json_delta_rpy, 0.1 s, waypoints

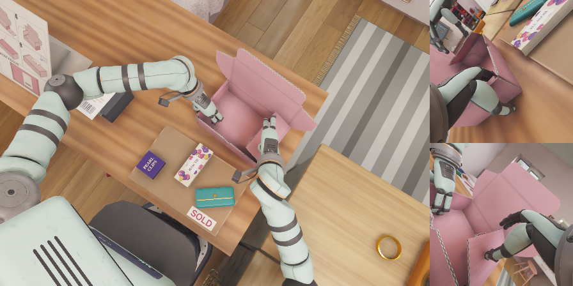R 520 -122 118, 39 16 -91, 84 34 42, 64, tips 12 3 105, 17 79 106, 3 80 105. L 511 62 15, 4 2 -100, 1 100 2, 46, tips 13 -10 104, 18 -70 105, 3 -69 105. Base. Camera 227 -119 976, 23 11 -97, 53 -85 2

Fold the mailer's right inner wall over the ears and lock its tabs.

{"right": {"position": {"x": 0.1, "y": -15.9, "z": -12.9}, "rotation": {"roll": -2.2, "pitch": 4.0, "yaw": -1.6}, "grip": 0.90, "thumb": {"thumb_x": 1.8, "thumb_y": -7.6, "thumb_z": -0.7}, "index": {"index_x": 0.0, "index_y": 2.0, "index_z": -0.4}, "middle": {"middle_x": 0.0, "middle_y": 1.2, "middle_z": 0.0}}, "left": {"position": {"x": 0.0, "y": -1.2, "z": -8.3}, "rotation": {"roll": 1.1, "pitch": 0.4, "yaw": 0.4}, "grip": 0.66, "thumb": {"thumb_x": 0.0, "thumb_y": 0.1, "thumb_z": 0.0}, "index": {"index_x": 0.8, "index_y": -12.7, "index_z": -0.8}, "middle": {"middle_x": 0.2, "middle_y": 0.0, "middle_z": 0.0}}, "base": {"forward": -0.2, "left": 0.1, "turn_left": 0.0}}
